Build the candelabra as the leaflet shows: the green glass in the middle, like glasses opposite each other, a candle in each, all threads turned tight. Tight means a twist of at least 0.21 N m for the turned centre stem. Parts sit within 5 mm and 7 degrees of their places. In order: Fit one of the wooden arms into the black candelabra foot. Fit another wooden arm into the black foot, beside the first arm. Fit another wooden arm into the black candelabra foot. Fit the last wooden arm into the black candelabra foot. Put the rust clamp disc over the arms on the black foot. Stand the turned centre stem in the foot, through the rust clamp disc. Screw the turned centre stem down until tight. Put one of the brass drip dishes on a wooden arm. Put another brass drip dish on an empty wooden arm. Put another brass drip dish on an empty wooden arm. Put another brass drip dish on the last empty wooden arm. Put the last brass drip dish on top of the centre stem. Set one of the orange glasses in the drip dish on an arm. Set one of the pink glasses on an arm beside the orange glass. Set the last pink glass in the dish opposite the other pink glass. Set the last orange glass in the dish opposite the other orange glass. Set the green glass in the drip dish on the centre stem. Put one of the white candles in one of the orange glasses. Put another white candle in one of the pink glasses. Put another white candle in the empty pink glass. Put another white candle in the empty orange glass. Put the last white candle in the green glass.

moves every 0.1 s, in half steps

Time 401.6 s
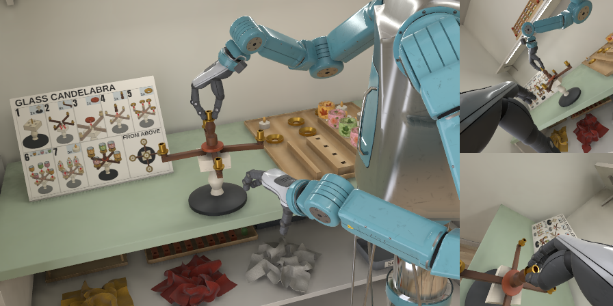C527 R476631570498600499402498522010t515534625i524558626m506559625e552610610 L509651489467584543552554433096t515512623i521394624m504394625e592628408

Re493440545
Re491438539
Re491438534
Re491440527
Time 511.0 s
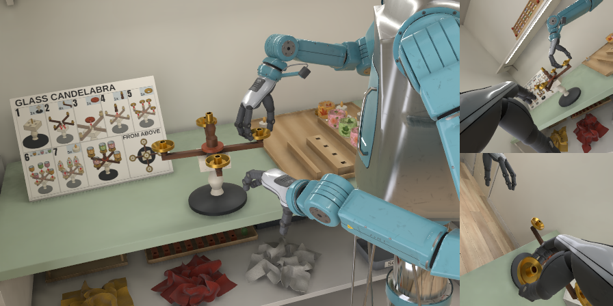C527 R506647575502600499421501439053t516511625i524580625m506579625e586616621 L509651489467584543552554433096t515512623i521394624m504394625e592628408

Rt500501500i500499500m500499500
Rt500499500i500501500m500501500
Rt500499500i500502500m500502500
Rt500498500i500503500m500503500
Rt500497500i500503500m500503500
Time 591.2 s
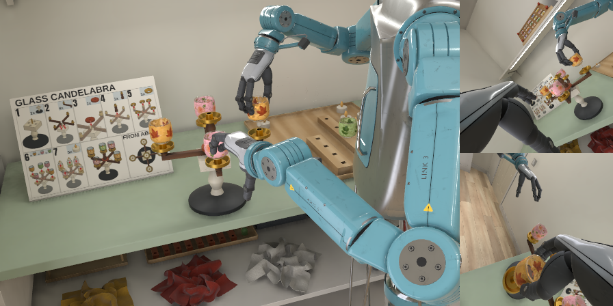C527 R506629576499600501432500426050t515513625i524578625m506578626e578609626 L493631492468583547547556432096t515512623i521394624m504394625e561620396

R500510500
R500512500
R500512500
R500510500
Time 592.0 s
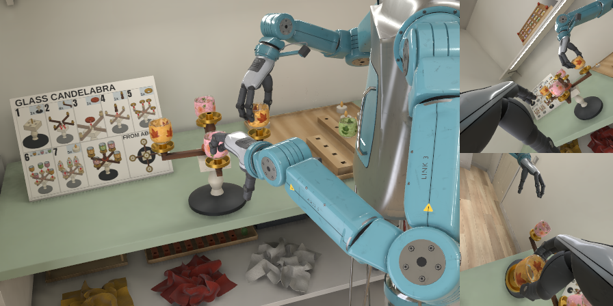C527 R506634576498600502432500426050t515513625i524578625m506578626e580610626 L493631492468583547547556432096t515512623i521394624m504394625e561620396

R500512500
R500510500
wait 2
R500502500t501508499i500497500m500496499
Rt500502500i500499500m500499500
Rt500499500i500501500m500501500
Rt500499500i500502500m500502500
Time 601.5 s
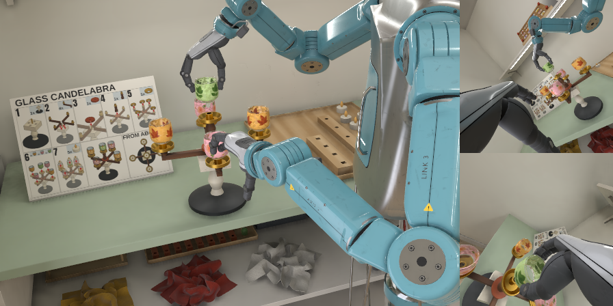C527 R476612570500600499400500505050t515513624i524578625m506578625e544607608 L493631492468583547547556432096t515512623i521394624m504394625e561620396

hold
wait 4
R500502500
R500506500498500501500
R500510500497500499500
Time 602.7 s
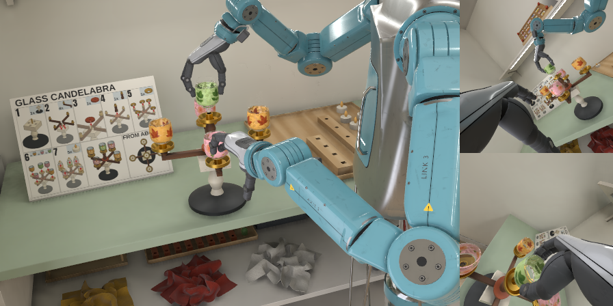C527 R476615570500600498400500505050t515513624i524578625m506578625e546609608 L493631492468583547547556432096t515512623i521394624m504394625e561619396

R500510500
R500510500
R500510500
R500512500
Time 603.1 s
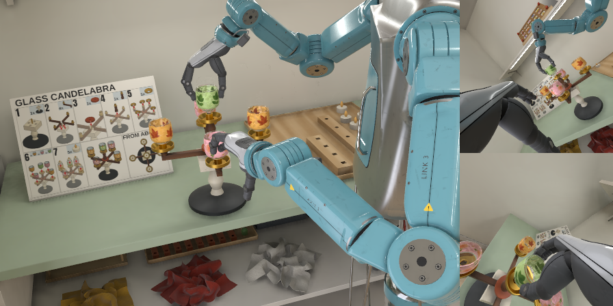C527 R476618570500600498400500505050t515513624i524578625m506578625e547610608 L493631492468583547547556432096t515512623i521394624m504394625e561619396

R500512500
R501510502
R501508502
R500504500
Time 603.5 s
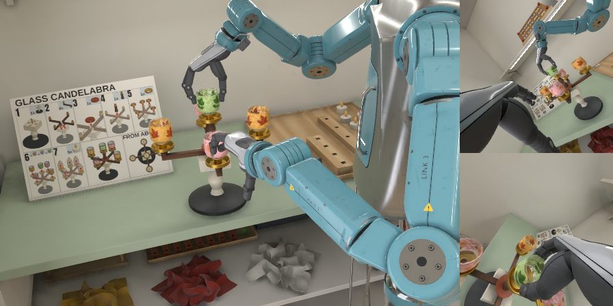C527 R476620570500600498400500505050t515513624i524578625m506578625e549611609 L493631492468583547547556432096t515512623i521394624m504394625e561619396

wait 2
Rt500511499
R500502500t500505500i499498500m500498500
Rt500499500i500501500m500501500
hold
Rt500498500i500502500m500502500
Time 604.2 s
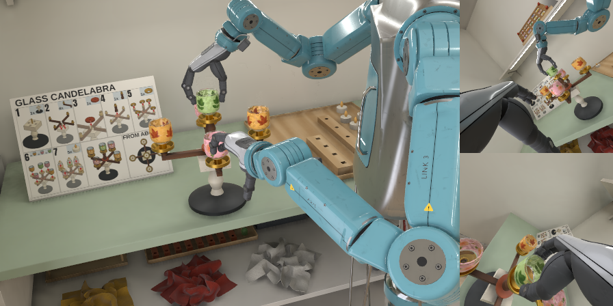C527 R476620570500600498400500505053t515511625i524579625m506580625e549611608 L493631492468583547547556432096t515512623i521394624m504394625e561619396

Rt500498500i500502500m500502500
Rt500497500i500503500m500503500
Rt500492500i500509500m500509500
Rt500495500
hold
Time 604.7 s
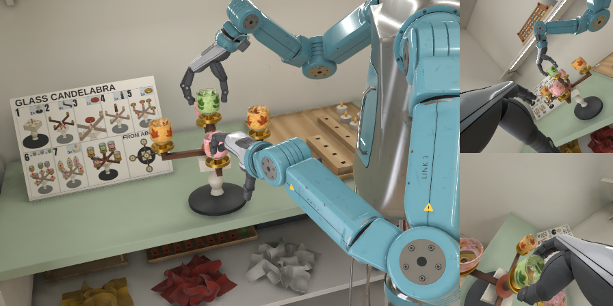C527 R476620570500600498400500505068t515505625i524588626m506588625e549611608 L493631492468583547547556432096t515512623i521394624m504394625e561619396

hold
R500486500
R500466500i499500500
R500456500
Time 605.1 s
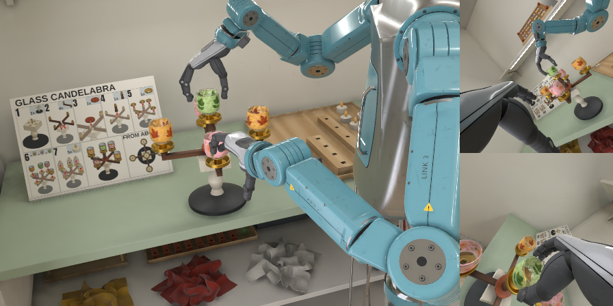C527 R476618570500600498400500505069t515505625i524589626m506589625e547609608 L493631492468583547547556432096t515512623i521394624m504394625e561619396

R500456500
R500468500
R500486500
hold
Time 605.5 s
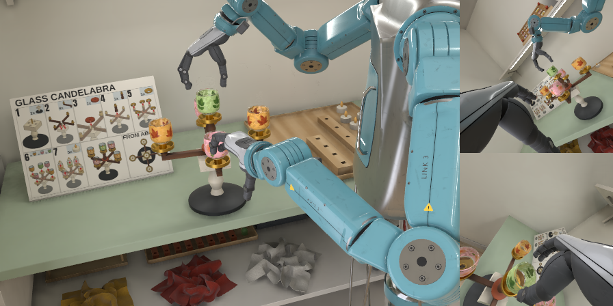C527 R476610570499600498400500505070t515504625i524589625m506589625e544606608 L493631492468583547547556432096t515512623i521394624m504394625e561619396

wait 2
Rt500498500i499503500m499493498
Rt500493500i496509500m498474489
Rt500487499i494513499m499462471
Rt500486498i493512498m501465460
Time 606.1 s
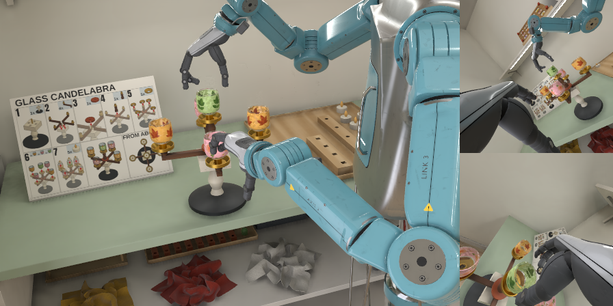C527 R476610570500600498400500505068t515500625i521596626m505570618e544606608 L493631492468583547547556432096t515512623i521394624m504394625e561619396

Rm502481466
Ri498503499
Rm500498493
Rm500500495
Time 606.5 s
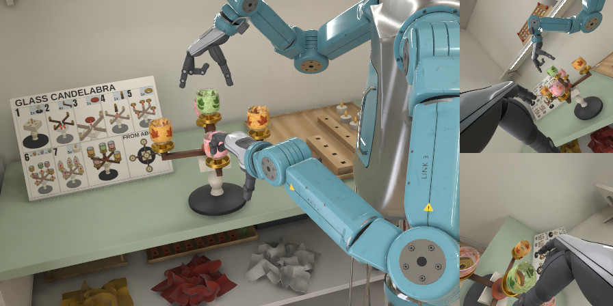C527 R476610570500600498400500505071t515488623i515605624m506543578e544606608 L493631492468583547547556432096t515512623i521394624m504394625e561619396

hold
hold
hold
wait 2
R506498517t500509502i500491502
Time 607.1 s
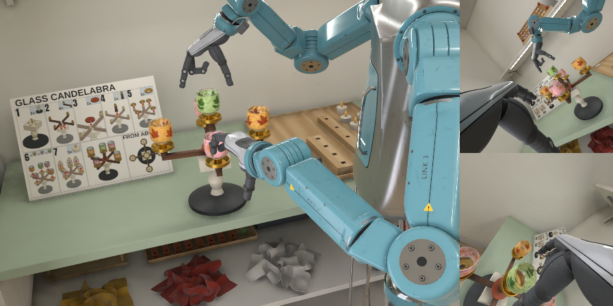C527 R476610570500600498400500505071t515488623i515605624m506544575e544606608 L493631492468583547547556432096t515512623i521394624m504394625e561619396

R511500540t500515502i500485502
R518514567t500517501i500484501
R525530586t500512500i500488500
R529540595t500511500i500489500
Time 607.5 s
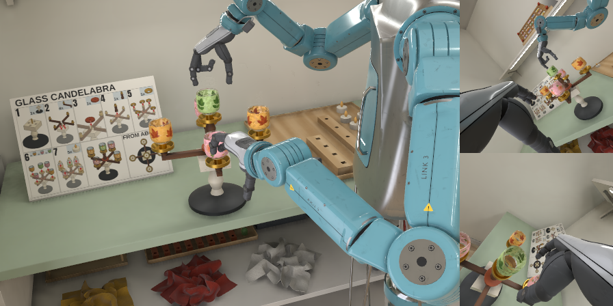C527 R479612581500600498400500505047t515504625i515589625m506544575e554607616 L493631492468583547547556432096t515512623i521394624m504394625e561619396

R530542597t500513500i500488500
R529542595t500513500i500488500
R529544595t500510500i500488500
R527546596500504500500t500509500i500488500
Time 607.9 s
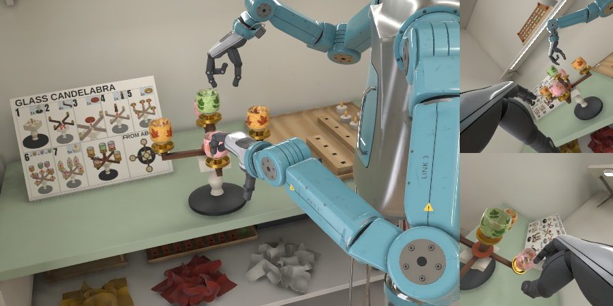C527 R486623604500600497400500505023t515520624i515573626m506544574e572607626 L493631492468583547547556432096t515512623i521394624m504394625e561619396

R528546593500510500500t500509500i500494500
R527546592502518499500t500505500i499497500
R528548593502528499500t500503499i500494499m500500499
R528548593502532499500t500501500i500497500m500500499
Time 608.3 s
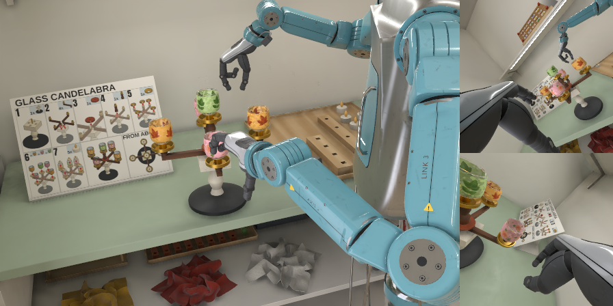C527 R491632622499600497401500515013t515527625i515566626m506544574e585606629 L493631492468583547547556432096t515512623i521394624m504394625e561619396

R527548592502532499500t500502499i500497499
R527550592502530499500t501506499i501495499m500500499
R527552592502530499500t500499500i499500500m500500501
R527550592502532499500t500502500i500498500m500500501
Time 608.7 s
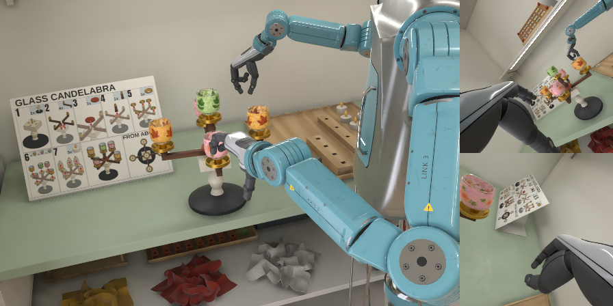C527 R498644645500600498408501540006t516531624i516561625m506543573e592607629 L493631492468583547547556432096t515512623i521394624m504394625e561619396

R526550590502532499500t499499501i499503501
R526552590502532499500
R527554589502532499500
R527554589503532501500i500501500
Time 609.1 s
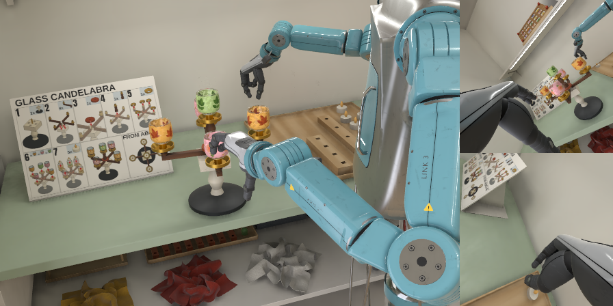C527 R504655665500600498421501561009t515530625i515563626m506543574e592609628 L493631492468583547547556432096t515512623i521394624m504394625e561619396

R526556587503530501500
R524558584503530501500
R521558574502528499500
R514550553502518499500
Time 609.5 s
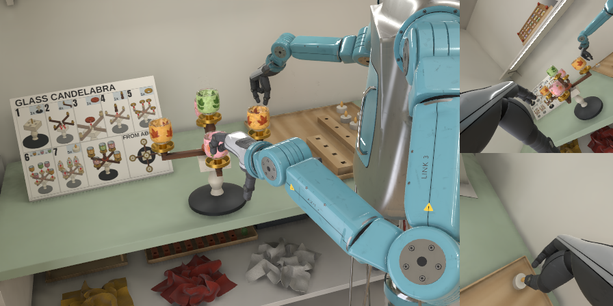C527 R509666681500600499434501575009t515529625i515563626m506544574e586611626 L493631492468583547547556432096t515512623i521394624m504394625e561619396

R507538531503508501500
R501520513503504501500
hold
R499500498500500500500
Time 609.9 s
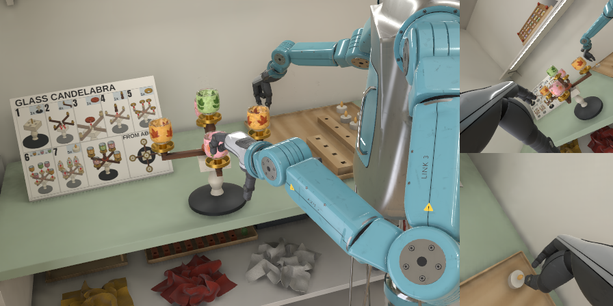C527 R511673687500600500440500580009t515529625i515563626m506544574e583612625 L493631492468583547547556432096t515512623i521394624m504394625e561619396

hold
hold
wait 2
R498510501
R499522503
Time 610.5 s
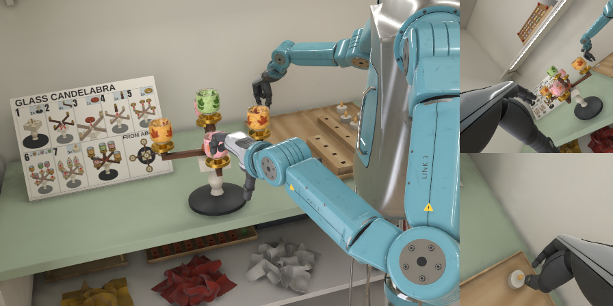C527 R511674687500600500439500579009t515529625i515563626m506544574e582612625 L493631492468583547547556432096t515512623i521394624m504394625e561619396

R498534501
R500540500
R500536500
R500526500t500504500i500497500
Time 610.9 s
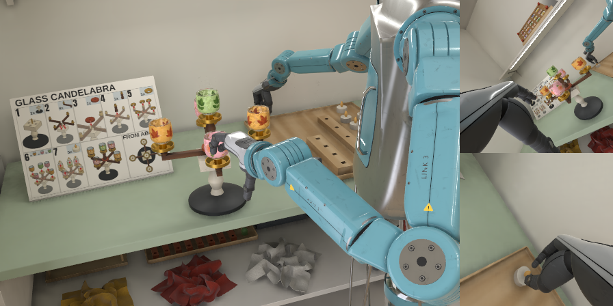C527 R511681687500600499439500579009t515529625i515563626m506544574e579613623 L493631492468583547547556432096t515512623i521394624m504394625e561619396

R501512502t500506500i500494500
R501506502t500506500
Rt501506500i501494500
Rt500505500i501494500
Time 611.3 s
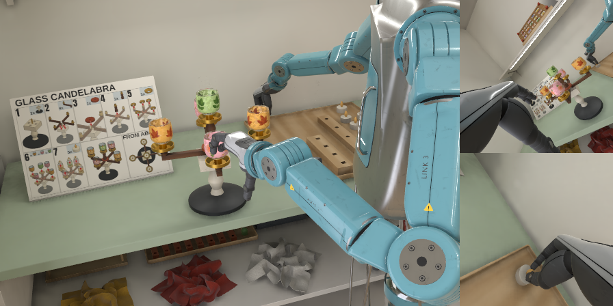C527 R511683687500600500439500579000t515536625i516558626m506544574e577613622 L493631492468583547547556432096t515512623i521394624m504394625e561619396

Rt500501500i500496500
Rt501505498i501495498m500500499
Rt501506497i501494497m500500497
Rt501509498i501493498
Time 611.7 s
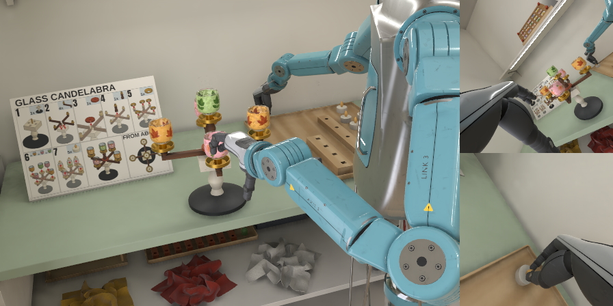C527 R511683687500600500439500579000t515536625i516556626m506544573e577613622 L493631492468583547547556432096t515512623i521394624m504394625e561619396

Rm500500497
Rm500500497
Ri501492498m500500497
hold
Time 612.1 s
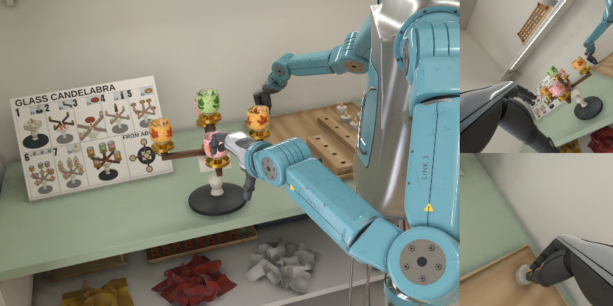C527 R511683687500600500439500579000t515537625i516556626m506544569e577613622 L493631492468583547547556432096t515512623i521394624m504394625e561619396

R500498500i501492497m500500497
R499486498
R492468495
R477448482
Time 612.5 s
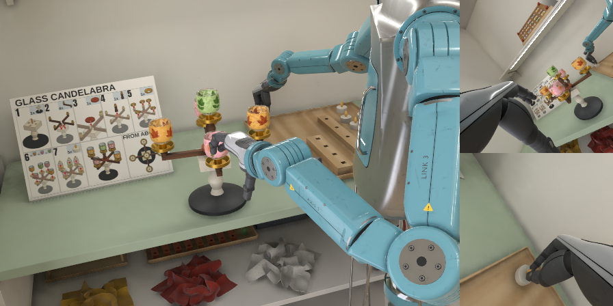C527 R510680687500600500439500579000t515537625i516555626m506544566e579613623 L493631492468583547547556432096t515512623i521394624m504394625e561619396

R461434468
R449428456
R444430448
R442432445
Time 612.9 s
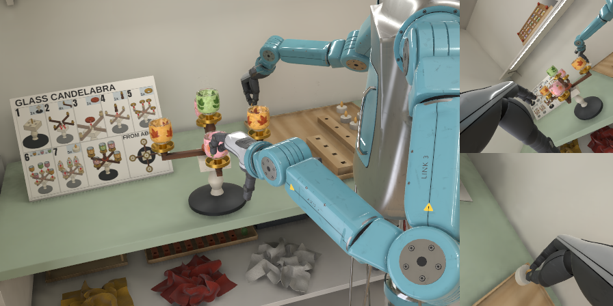C527 R500665678500600500439500579000t515537625i516555626m506544566e579613623 L493631492468583547547556432096t515512623i521394624m504394625e561619396

R442432442
R443434439
R444436436
R444440434
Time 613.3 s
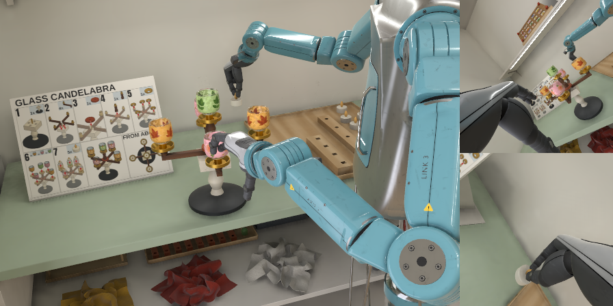C527 R488651665500600500439500580000t515537625i516555626m506544566e571612622 L493631492468583547547556432096t515512623i521394624m504394625e561619396

R446442432500502500500
R448444429500504500500
R449444426500508500500
R449446423500510500500
